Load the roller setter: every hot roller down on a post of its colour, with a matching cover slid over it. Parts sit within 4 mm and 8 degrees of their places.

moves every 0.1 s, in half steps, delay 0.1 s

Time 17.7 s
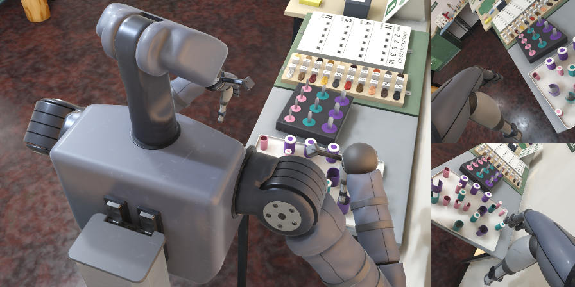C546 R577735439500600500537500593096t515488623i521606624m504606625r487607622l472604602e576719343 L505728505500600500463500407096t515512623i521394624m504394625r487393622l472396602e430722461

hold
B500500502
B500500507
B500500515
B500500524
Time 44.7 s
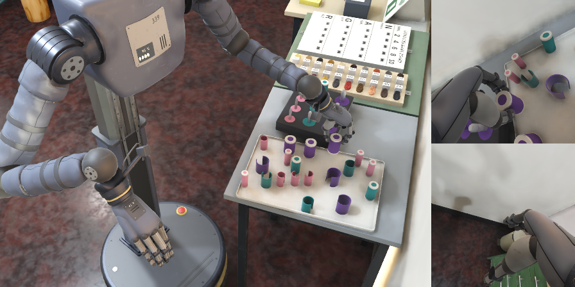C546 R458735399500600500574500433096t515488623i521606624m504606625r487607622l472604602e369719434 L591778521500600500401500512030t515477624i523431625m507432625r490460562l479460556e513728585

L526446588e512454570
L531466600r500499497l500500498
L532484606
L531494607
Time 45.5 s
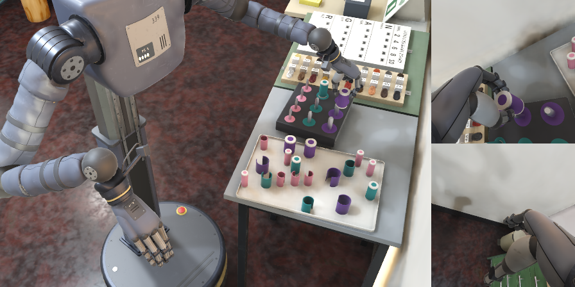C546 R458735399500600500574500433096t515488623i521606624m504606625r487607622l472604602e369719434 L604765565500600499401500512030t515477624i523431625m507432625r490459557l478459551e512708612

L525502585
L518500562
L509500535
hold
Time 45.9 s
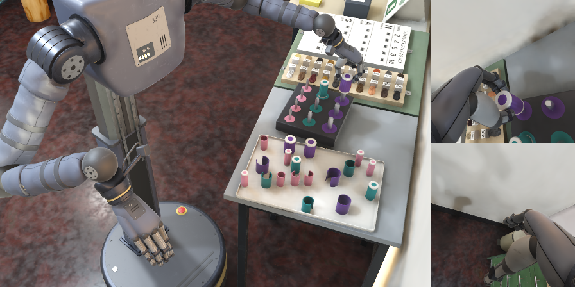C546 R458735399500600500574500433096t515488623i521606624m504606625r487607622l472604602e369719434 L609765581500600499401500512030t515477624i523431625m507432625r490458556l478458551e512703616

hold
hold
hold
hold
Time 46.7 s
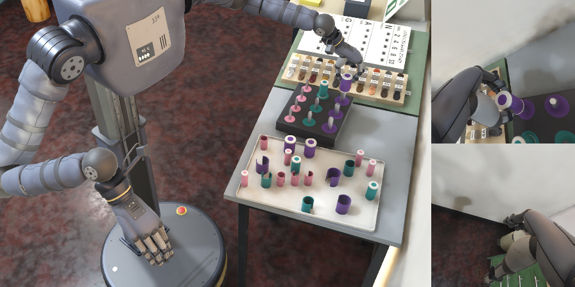C546 R458735399500600500574500433096t515488623i521606624m504606625r487607622l472604602e369719434 L610767582500600497401501512030t515477624i523431625m507432625r490458556l478458551e512704615

L500522500
L500528500
L500536500
L498540499
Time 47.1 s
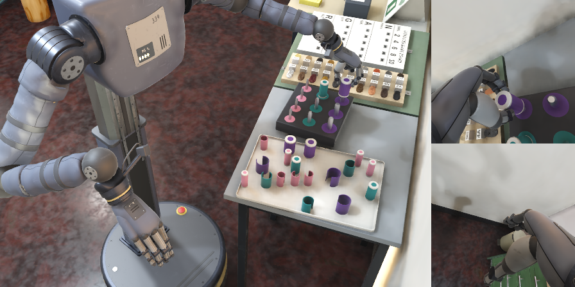C546 R458735399500600500574500433096t515488623i521606624m504606625r487607622l472604602e369719434 L610774582500600497401500512030t515477624i523431625m507432625r490458556l478458551e512707613

L499538502
L500530500
L500518500
hold
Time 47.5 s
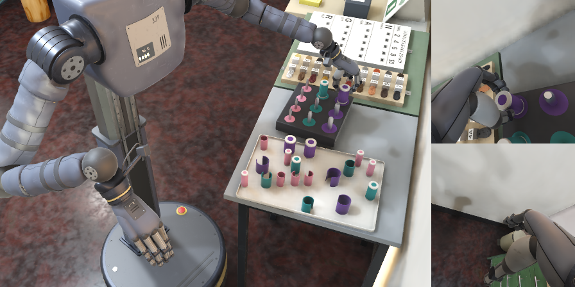C546 R458735399500600500574500433096t515488623i521606624m504606625r487607622l472604602e369719434 L610780582500600497401501512030t515477624i523431625m507432625r490458556l478458551e513709611

hold
hold
L500502500500498500500t501492498i500504499m500504499r500499500
L500500500500496500500t500497500i500501500m500501500
Lt500501500i500499500m500499500r500501500
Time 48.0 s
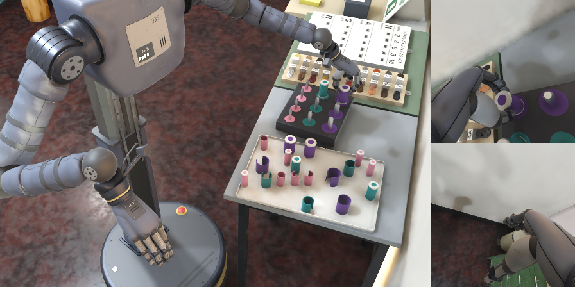C546 R458735399500600500574500433096t515488623i521606624m504606625r487607622l472604602e369719434 L610780582501600497401501511030t515477624i524431625m507432625r490458556l478458551e513710611

Lt500502500i500498500m500498500r500501500
L500496500t500503500i500496500m500497500
L500490500t500504500i500495500m500496500
L500474500t500504500i500495500m500494500r500500503l501502502
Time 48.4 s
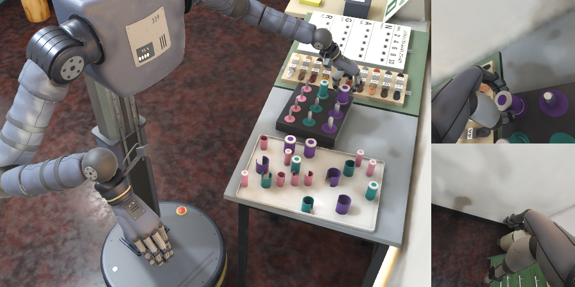C546 R458735399500600500574500433096t515488623i521606624m504606625r487607622l472604602e369719434 L610780582500600497400501510037t515480625i524428625m507429625r490458556l478458550e512710611

L499460494r500501503l501502505
L499456469i500498500r500501507l500501504e508488506
L502462438502500501500l500501506
L503484414r500501504
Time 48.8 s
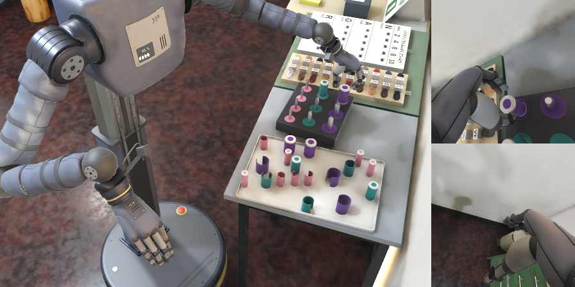C546 R458735399500600500574500433096t515488623i521606624m504606625r487607622l472604602e369719434 L609772577500600497400501510044t515483624i524424625m507424625r490459562l478460555e513708612

L505508402r500500502
L503520398r500500502l500500502
L503520398
L503520398503502500500
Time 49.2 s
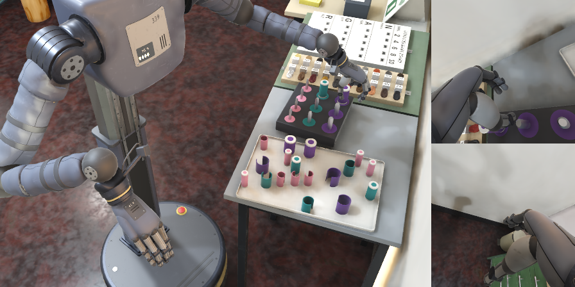C546 R458735399500600500574500433096t515488623i521606624m504606625r487607622l472604602e369719434 L610773557500600498400500510045t515483624i524423625m507423625r490460565l478461559e518716600

L504520400
L503520398
L501520400
L503520398
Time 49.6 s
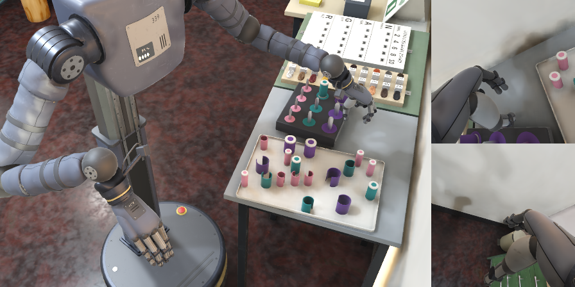C546 R458735399500600500574500433096t515488623i521606624m504606625r487607622l472604602e369719434 L611778535500600499401500511045t515483624i524423625m507423625r490460566l478461560e522724584

L502520403500502500500
L501516420
L502512441
L500506470501500498500
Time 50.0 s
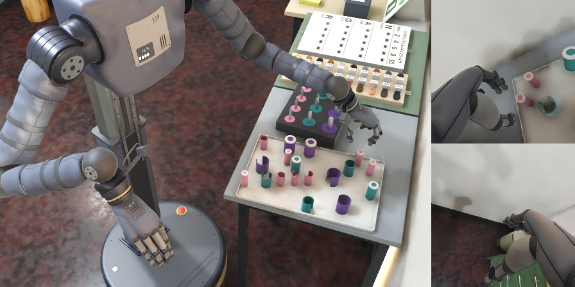C546 R458735399500600500574500433096t515488623i521606624m504606625r487607622l472604602e369719434 L611781517500600499401500511045t515483624i524423625m507423625r490460566l478461560e525727572

hold
L500498500500500500500
hold
L500500500
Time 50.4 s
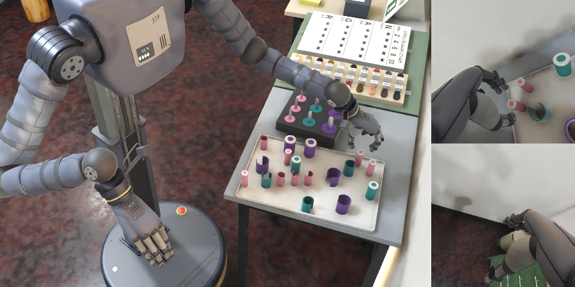C546 R458735399500600500574500433096t515488623i521606624m504606625r487607622l472604602e369719434 L611782513500600500401500512045t515483624i524423625m507423625r490460566l478461560e526727568

hold
hold
L500522503t500495500i500505500m500505500
L500542503
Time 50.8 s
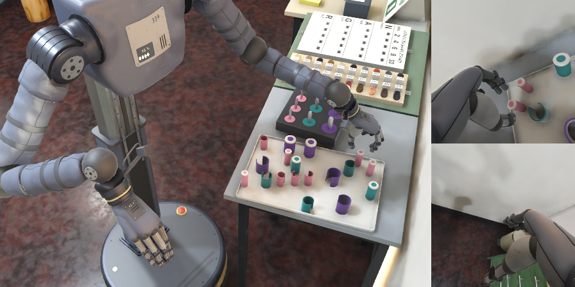C546 R458735399500600500574500433096t515488623i521606624m504606625r487607622l472604602e369719434 L611782513500600500401500512045t515483624i524424625m507424625r490460566l478461560e525727568

L500546500t500495500i500505500m500505500
L500536500t500495500i500505500m500505500
L500520500t500496500i500505500m500505500
Lt500496500i500505500m500505500
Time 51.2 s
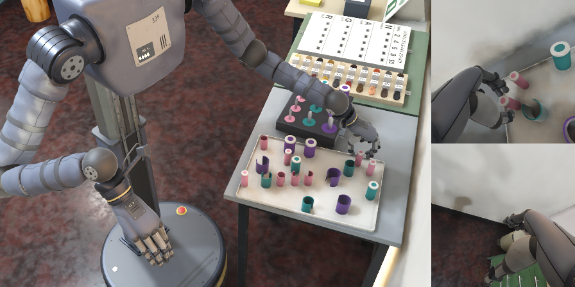C546 R458735399500600500574500433096t515488623i521606624m504606625r487607622l472604602e369719434 L611791514500600500401500512029t515476625i524432625m507432625r490460566l478461560e525728566

Lt500495500i500505500m500505500
Lt500495500i500505500m500505500
Lt500495500i500505500m500505500
Lt500495500i500505500m500505500
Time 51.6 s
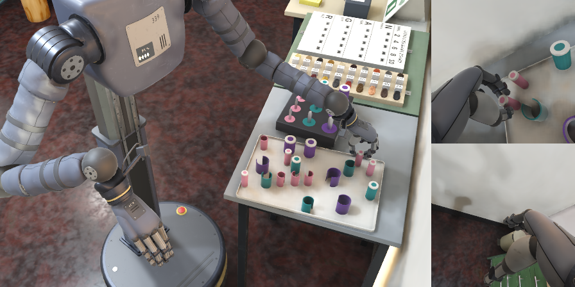C546 R458735399500600500574500433096t515488623i521606624m504606625r487607622l472604602e369719434 L611791514500600500401500512018t515471625i524438626m507438625r490460566l478461560e525728566

Lt500500499i500506500m500505500
L500498500t500496499i500501499m500501499
L499484502t501491498i499502499m500502499r500500499l501500498
L499464502t501486496i499503498m499503498r500500497
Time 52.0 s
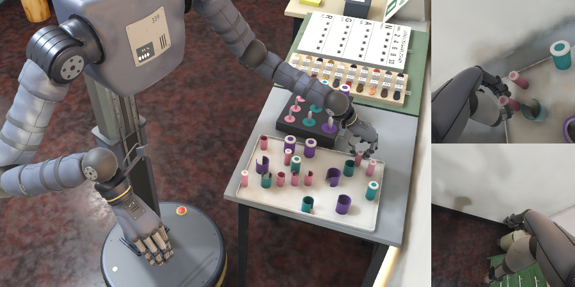C546 R458735399500600500574500433096t515488623i521606624m504606625r487607622l472604602e369719434 L611791513500600500401500512016t515471625i524440625m507440625r490460566l478461560e525728566

L497438508i499505499m499505498l501500497
L493422519t501488497i499507498m500506498r500500497
L485420542r500500497l501500497e500484563
L477430563t500490497r500500497
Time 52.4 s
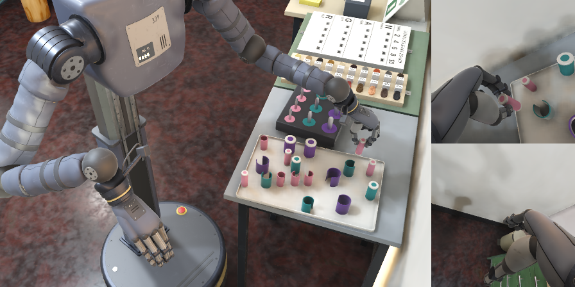C546 R458735399500600500574500433096t515488623i521606624m504606625r487607622l472604602e369719434 L610777516500600500401500511014t516468624i524439626m506439625r490460562l479461556e525727571

L470446578t500489497r500500497l500500498
L467462588m499506497r500500497l500500498
L466476593
L465486594t501489497r499499498l500499498
